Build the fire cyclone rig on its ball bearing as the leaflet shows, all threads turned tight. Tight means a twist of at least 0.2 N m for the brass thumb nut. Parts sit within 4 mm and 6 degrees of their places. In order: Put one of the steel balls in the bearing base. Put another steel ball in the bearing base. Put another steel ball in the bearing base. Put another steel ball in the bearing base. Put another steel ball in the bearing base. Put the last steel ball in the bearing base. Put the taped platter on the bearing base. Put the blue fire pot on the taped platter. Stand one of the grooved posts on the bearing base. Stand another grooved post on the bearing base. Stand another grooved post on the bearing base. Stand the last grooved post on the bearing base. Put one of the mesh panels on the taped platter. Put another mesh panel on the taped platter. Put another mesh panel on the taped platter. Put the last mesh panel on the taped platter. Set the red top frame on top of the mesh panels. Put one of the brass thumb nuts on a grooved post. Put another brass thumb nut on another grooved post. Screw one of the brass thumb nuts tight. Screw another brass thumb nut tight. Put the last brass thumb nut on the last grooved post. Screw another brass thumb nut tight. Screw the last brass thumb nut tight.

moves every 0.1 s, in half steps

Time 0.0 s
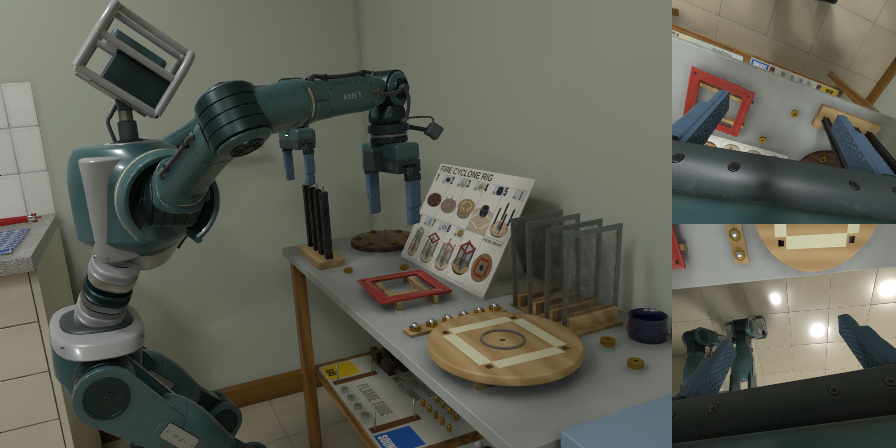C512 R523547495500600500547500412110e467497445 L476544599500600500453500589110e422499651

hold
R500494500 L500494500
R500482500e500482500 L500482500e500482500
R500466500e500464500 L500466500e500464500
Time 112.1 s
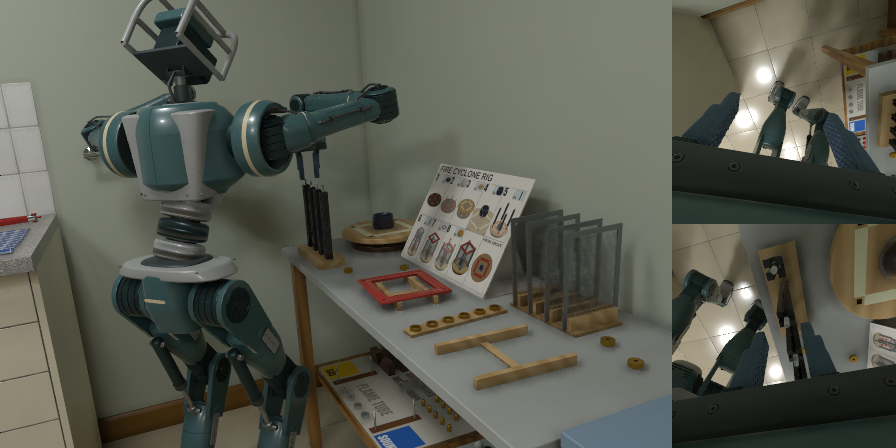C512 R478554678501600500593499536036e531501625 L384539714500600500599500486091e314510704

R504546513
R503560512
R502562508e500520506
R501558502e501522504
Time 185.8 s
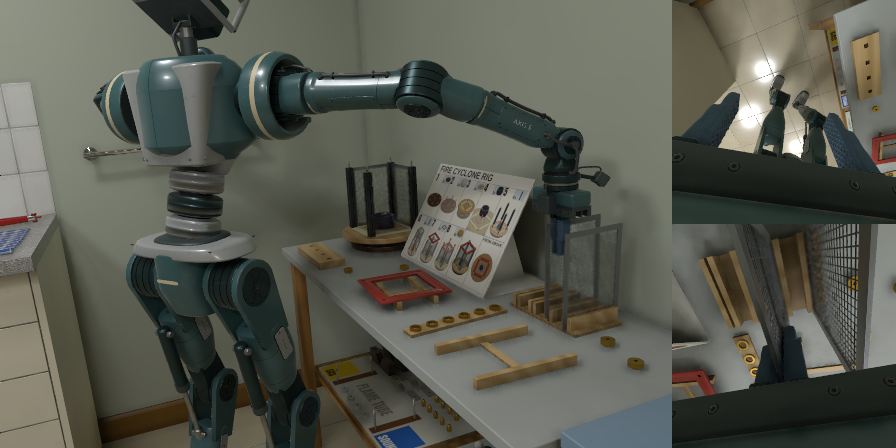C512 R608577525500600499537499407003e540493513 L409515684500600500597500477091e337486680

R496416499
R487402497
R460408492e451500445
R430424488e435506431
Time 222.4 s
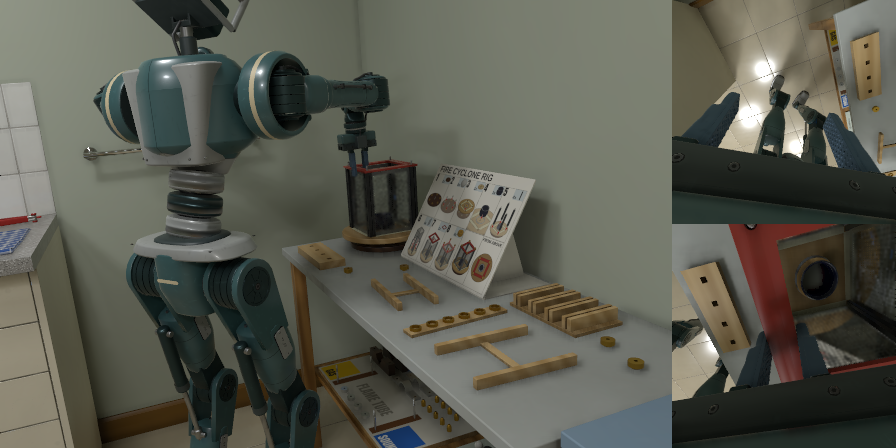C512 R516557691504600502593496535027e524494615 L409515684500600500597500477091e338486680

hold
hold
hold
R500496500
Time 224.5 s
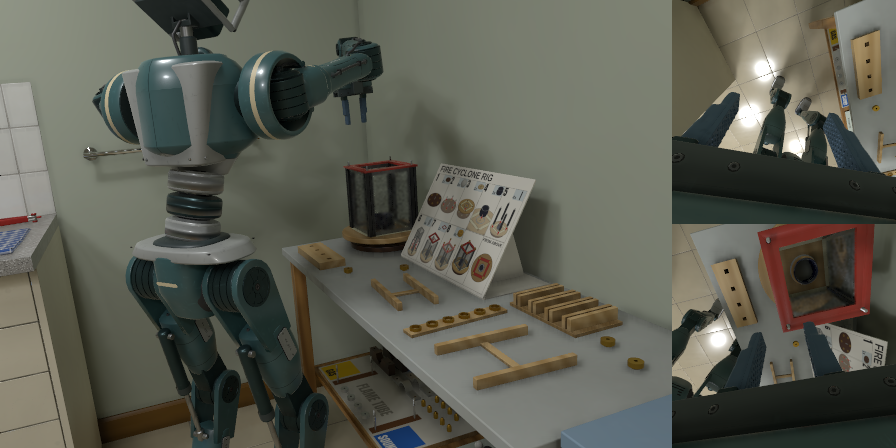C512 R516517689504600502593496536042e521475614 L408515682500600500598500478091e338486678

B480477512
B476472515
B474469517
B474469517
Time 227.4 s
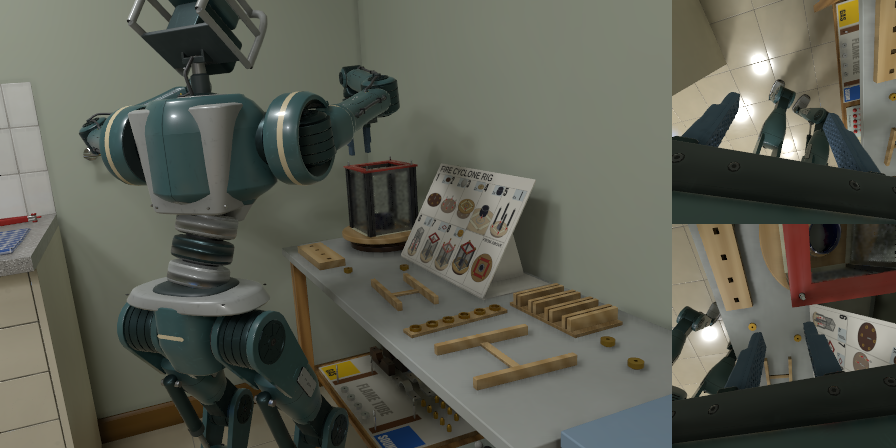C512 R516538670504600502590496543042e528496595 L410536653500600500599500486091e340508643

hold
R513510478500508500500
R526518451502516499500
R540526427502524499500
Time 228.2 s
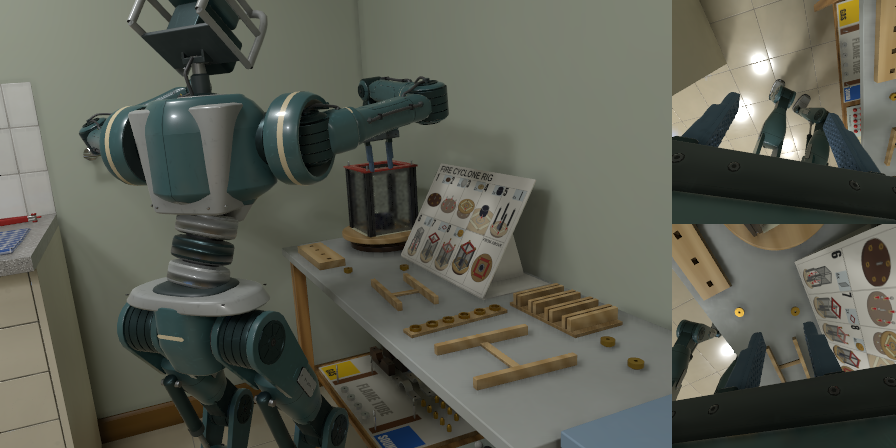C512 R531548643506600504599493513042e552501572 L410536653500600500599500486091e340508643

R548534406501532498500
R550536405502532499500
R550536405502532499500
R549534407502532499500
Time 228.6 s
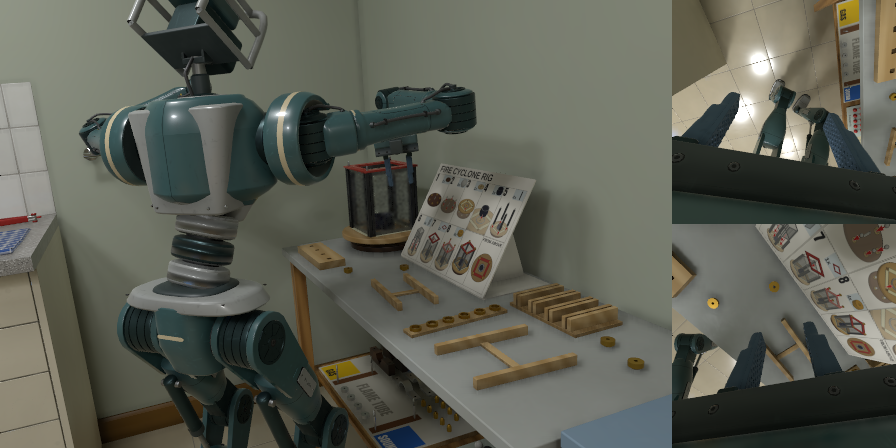C512 R542556622509599505599492488042e562505551 L410536653500600500599500486091e340508643

R549534407501530498500
R550536405501532498500
R548536406502532499500
R549534407502532499500
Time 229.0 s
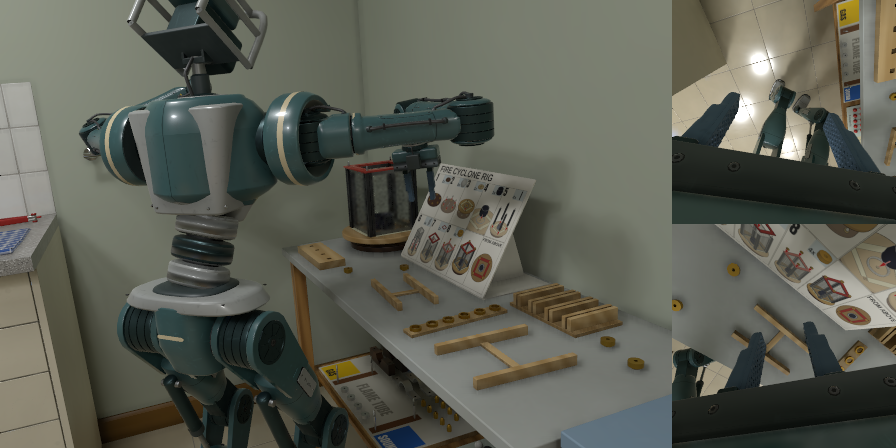C512 R553563601511599505593491465042e565510529 L410536653500600500599500486091e340508643

R551534407501532498500
R549534407501532498500
R549536407504530499500
R549536407504530499500
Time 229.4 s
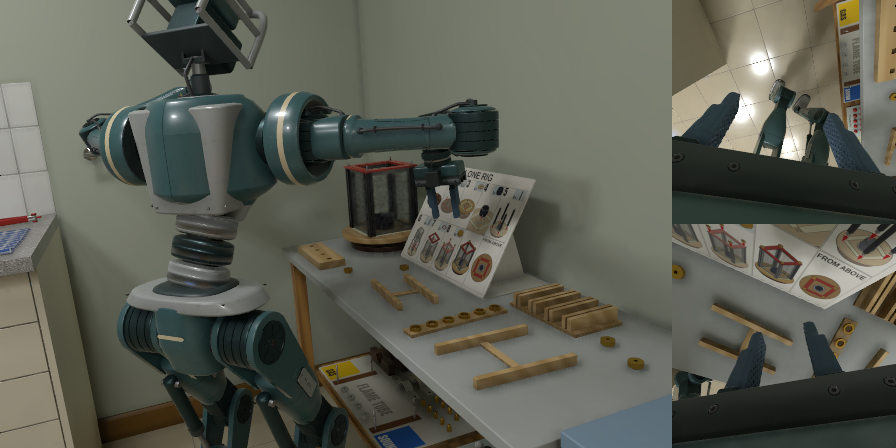C512 R564571581513599504582491444042e561512506 L410536653500600500599500486091e340508643

R549534407501532498500
R549534407501532498500e458506418 Le501500502
R548534406502532499500
R549534407504532499500
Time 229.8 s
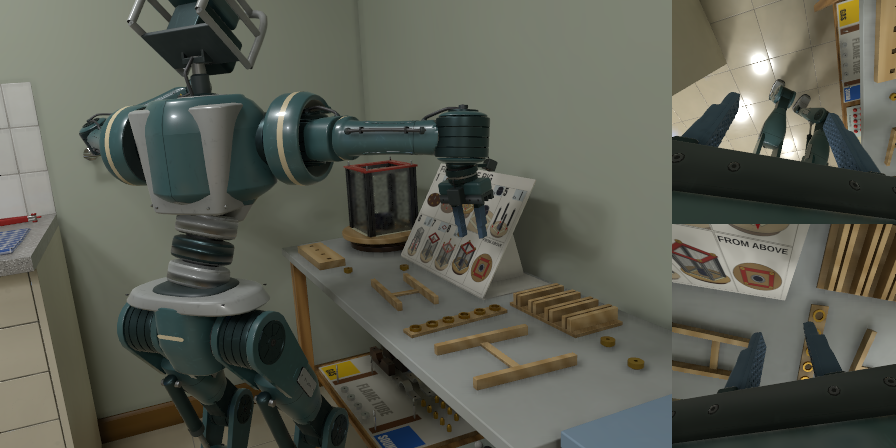C512 R575578560515599503566492425042e552513488 L410536653500600500599500486091e340508643

R550536405503532497500
R551534407503532497500
R549534407502532499500e457502458
R548534406502532499500
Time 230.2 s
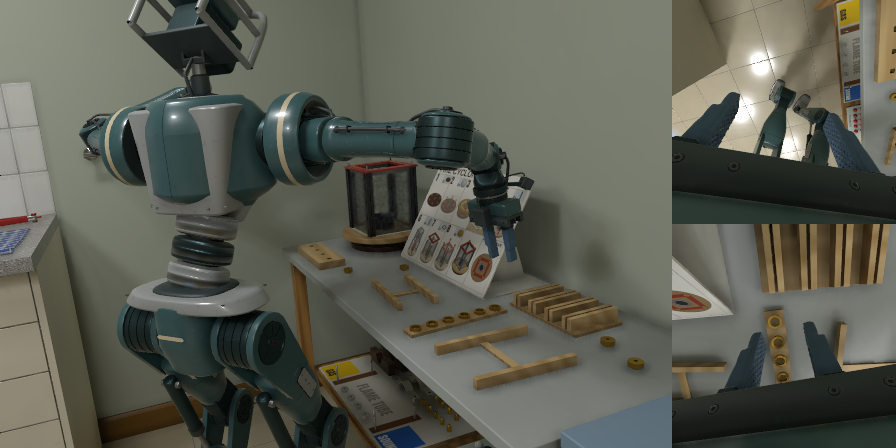C512 R586586540517599501546493411042e543513476 L410536653500600500599500486091e340508643

R551534407503532497500
R550534405503532497500
R548534406501532498500e478506481 Le500498500
R549534407501532498500e482512486
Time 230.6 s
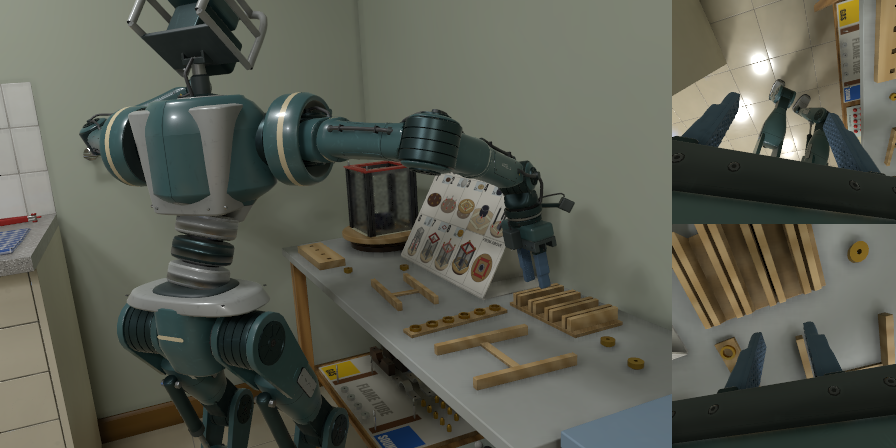C512 R597593519519598498523494403042e536513470 L410536653500600500599500486091e340508643

R549534409503530497500
R551534407503530497500
R550534405501532498500
R549534407503532497500
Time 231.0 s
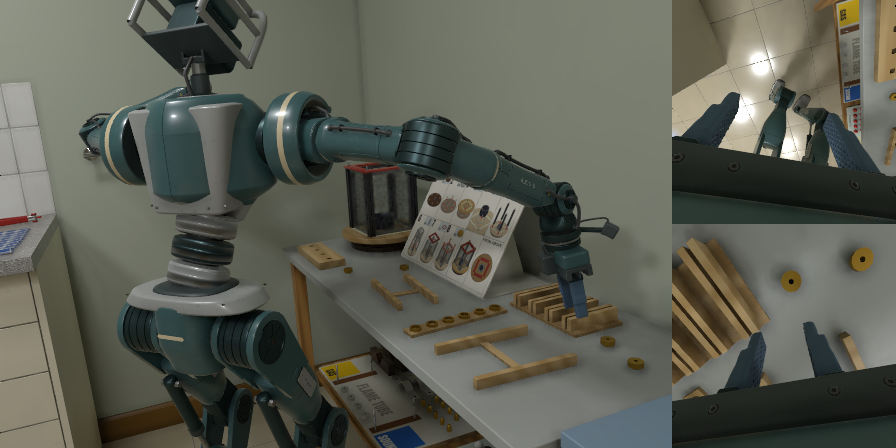C512 R608601498519598496499496400042e535515470 L410536653500600500599500486091e340508643

R549536407503532497500e513526511
R549536407502532499500
R546532412502530499500
R538526427501524498500
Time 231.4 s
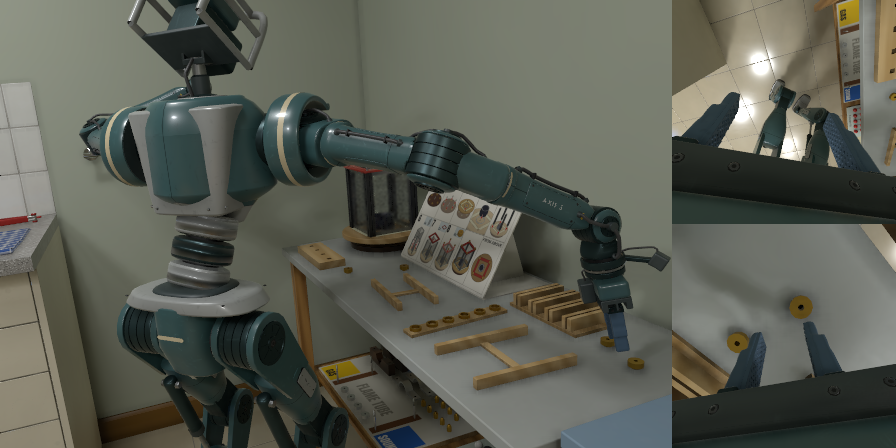C512 R618608479519598494477498403042e539521473 L410536653500600500599500486091e340508643

R527520447501518498500
R515510473
R506502492
hold
hold
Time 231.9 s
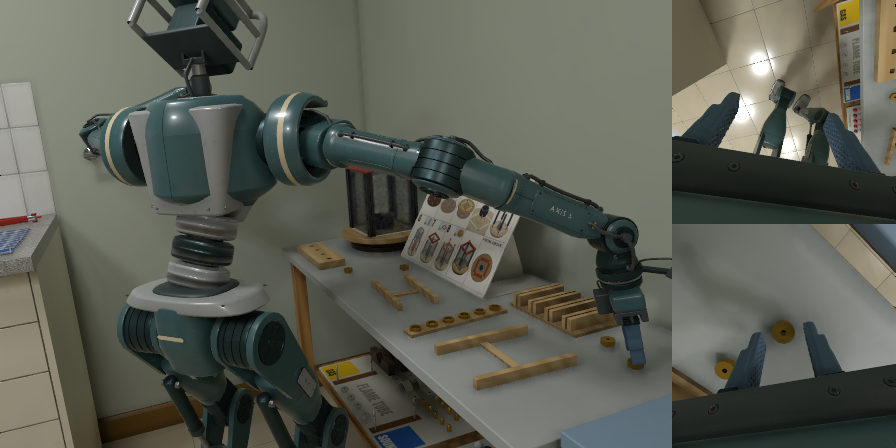C512 R621610473520598493471499404042e542523476 L410536653500600500599500486091e340508643

hold
R500510500500502500500
R502520499
R502522501
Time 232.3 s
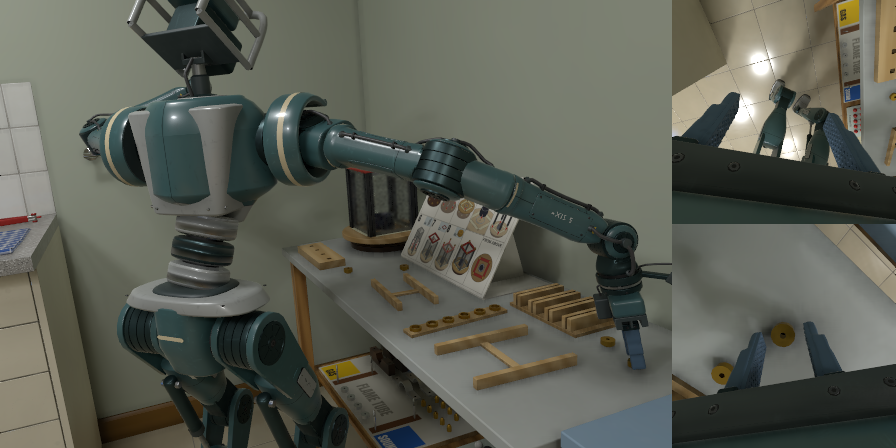C512 R621613473520598493470499405042e543525477 L410536653500600500599500486091e340508643

R501518502
R500510500
R499502498499500498500
R500500500
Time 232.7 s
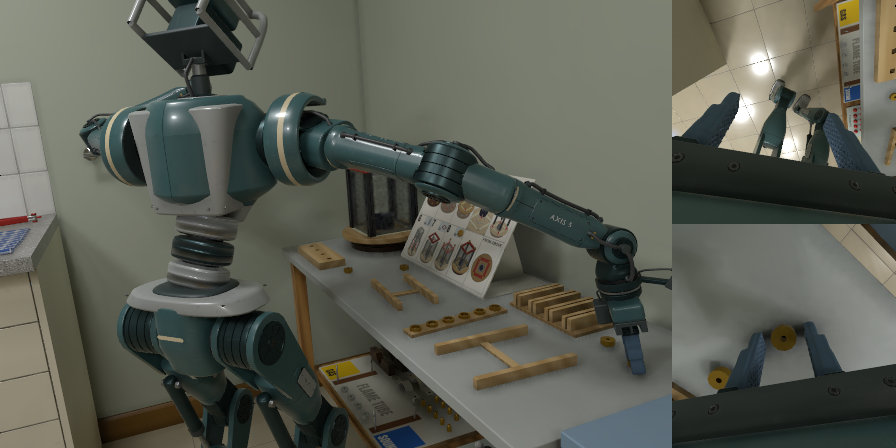C512 R621614473520598493470499404042e543526478 L410536653500600500599500486091e340508643

R500500500500500500460
R500500500500500500460
R500500500500500500460
hold
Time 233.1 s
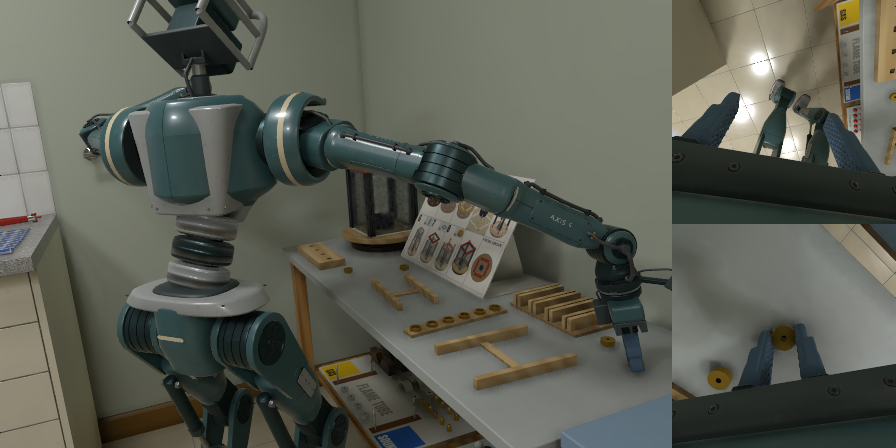C512 R621614473520598493470499404024e543526478 L410536653500600500599500486091e340508643

hold
hold
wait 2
R500474500
R500446500
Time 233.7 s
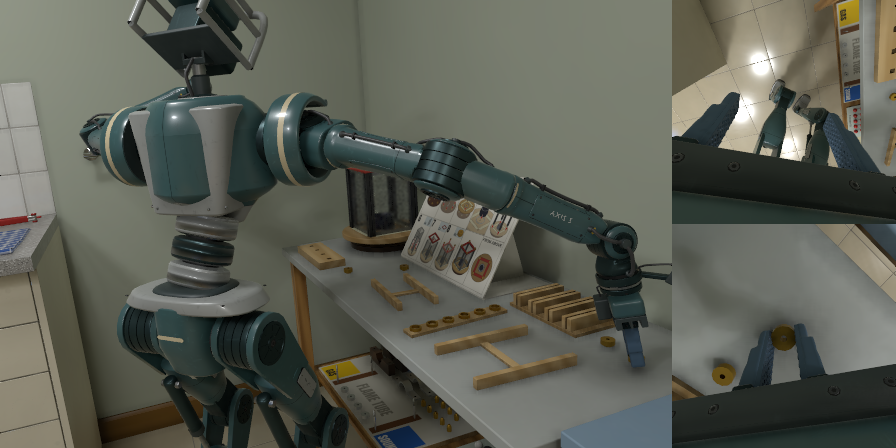C512 R621611473520598493470499404023e543525477 L410536653500600500599500486091e340508643

R497420503
R494402510
R487400528500494500500
R477410550500490500500
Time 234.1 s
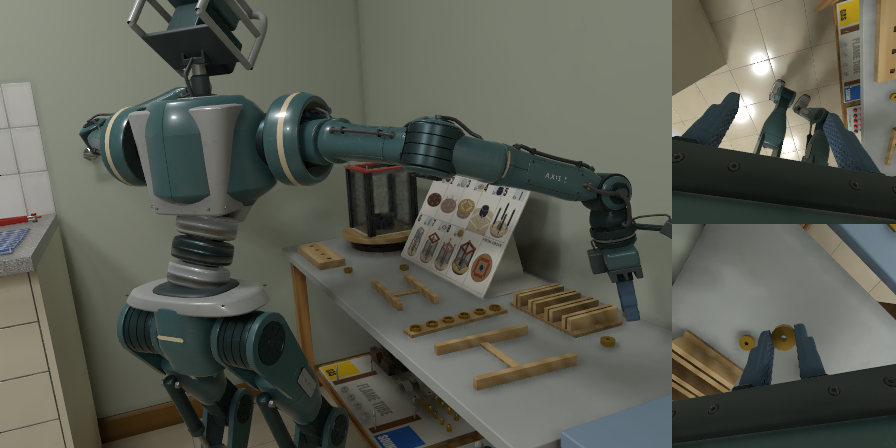C512 R619591478521598493473499404023e537515471 L410536653500600500599500486091e340508643

R468432571500484500500e471478477
R460454586500480500500
R456470595501478502500
R455476598501478502500
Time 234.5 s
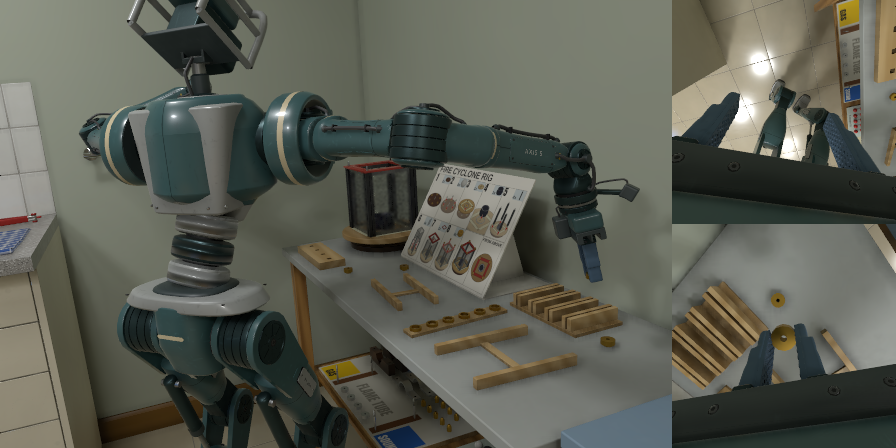C512 R610581497521598496488499401023e532511467 L410536653500600500599500486091e340508643

R455480598501478502500
R455480598501478502500e502498501
R455478598500478500500e510502507
R455478598500480500500e518500514
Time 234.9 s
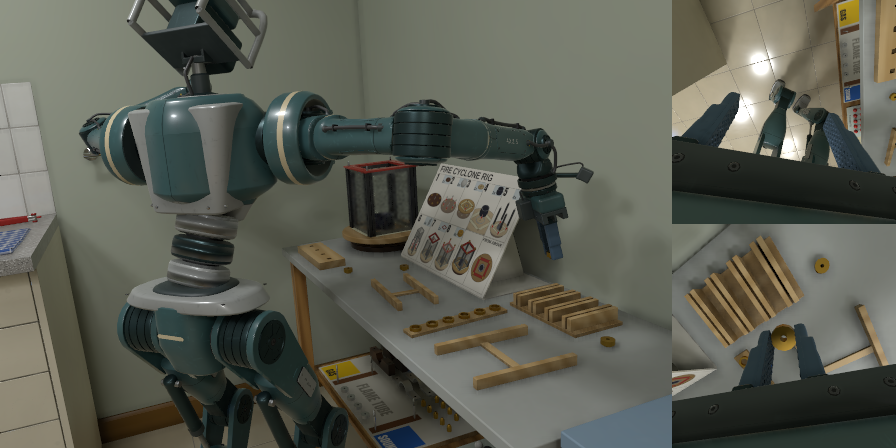C512 R600576518522598499504498400023e533509468 L410536653500600500599500486091e340508643

R455478598501480502500e524500518
R457478597502478501500
R455478598500478500500
R455478598500480500500
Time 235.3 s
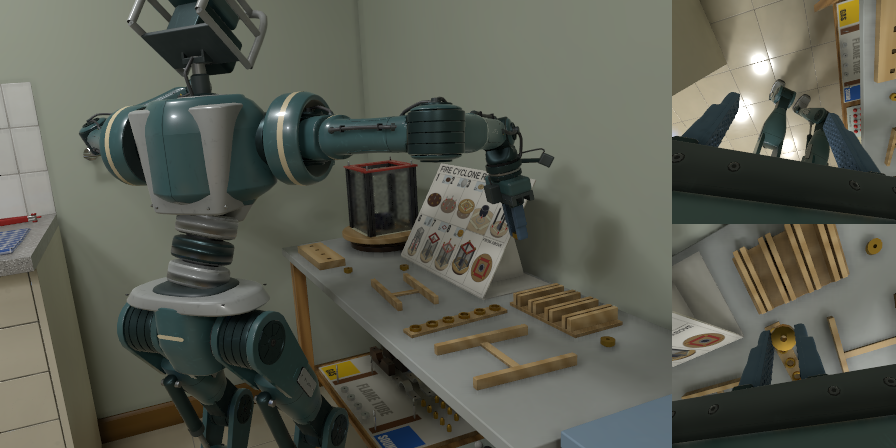C512 R590571540521598503519499402023e539509473 L410536653500600500599500486091e340508643

R457478597500480500500
R457478597500478500500
R456478595500478500500
R456478595501480502500
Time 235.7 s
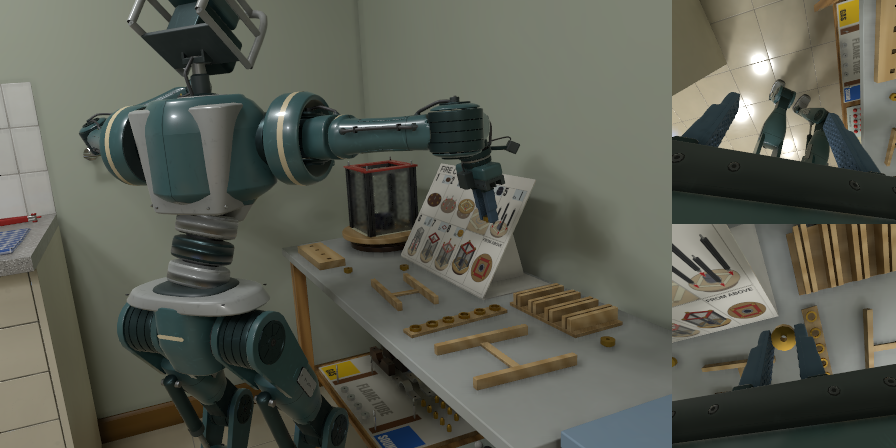C512 R580567561520598506535499406023e549510483 L410536653500600500599500486091e340508643

R455478598502478501500
R455478598502478499500
R454478596500480500500
R457478597500480500500
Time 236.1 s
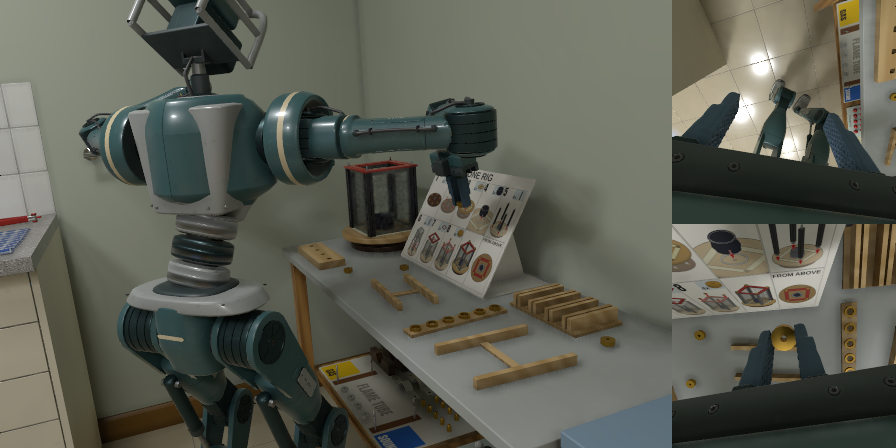C512 R570562582519598509549499413023e559512499 L410536653500600500599500486091e340508643

R457478597500478500500
R455478598500478500500e527498596 Le499500498
R455478598500480500500
R457476597502480499500
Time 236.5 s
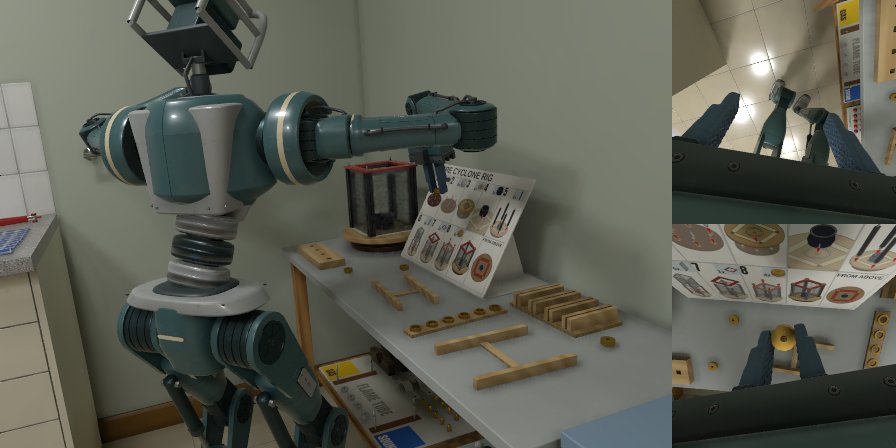C512 R560557604517598512562499422023e565512521 L410536653500600500599500486091e340508643

R456478595502478499500
R455478598500478500500
R455478598500480500500
R454478596502480499500
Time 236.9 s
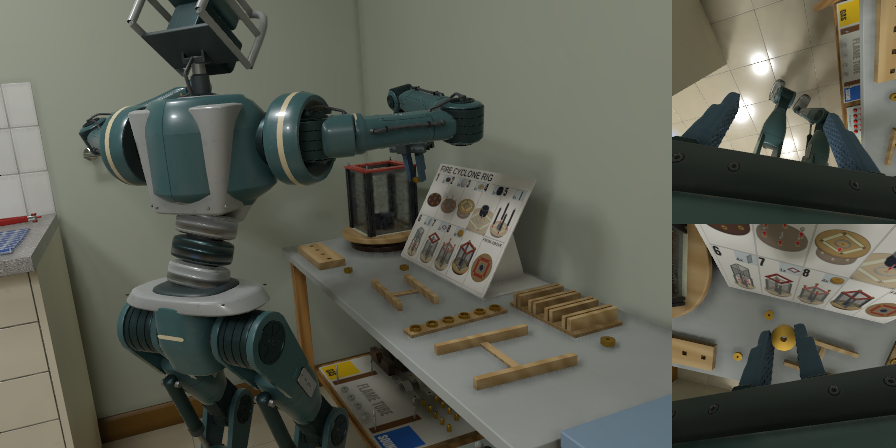C512 R550552625515598514574499433023e564511543 L410536653500600500599500486091e340508643

R456476595502478499500e478486591
R457476597502478499500e470482593
R455478598500480500500e462482594
R454478596500480500500
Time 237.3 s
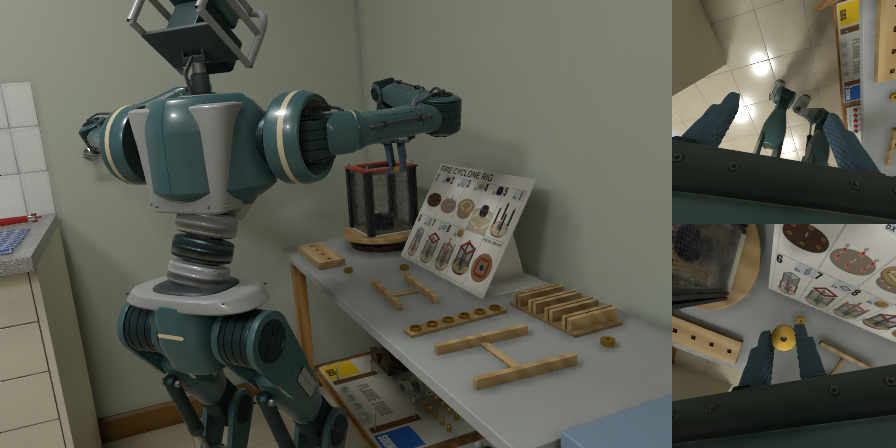C512 R540548647512598516584499445023e558507564 L410536653500600500599500486091e339507643

R454478596502478499500
R455478598502478499500
R455476598502480499500
R456476595502480499500
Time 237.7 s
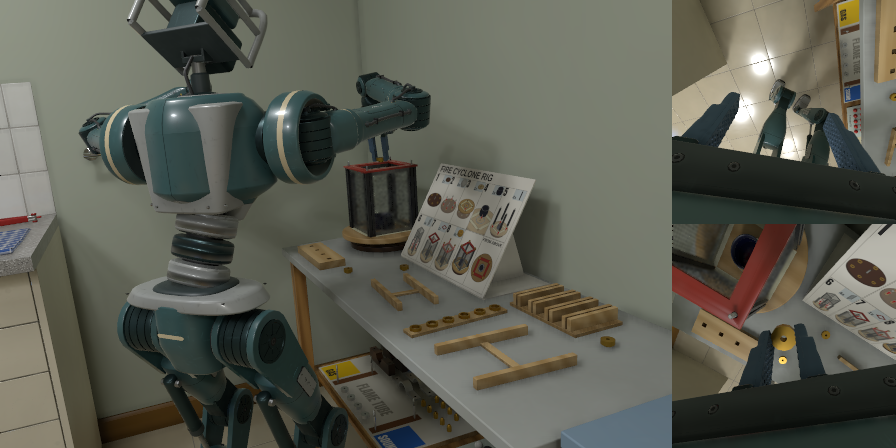C512 R530543668509598518591499459023e544504584 L410536653500600500599500486091e339507643

R457478593502480499500
R462484585502482499500
R476504556502488499500
R491522527502494499500
